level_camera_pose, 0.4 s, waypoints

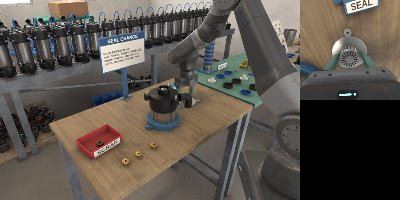R 171 510 946, 0 100 0, 85 0 52, 72. Camera 534, 0 49 87, 100 1 0
R543628486500600500585500552072

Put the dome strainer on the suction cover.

R543628486500600500585500552066
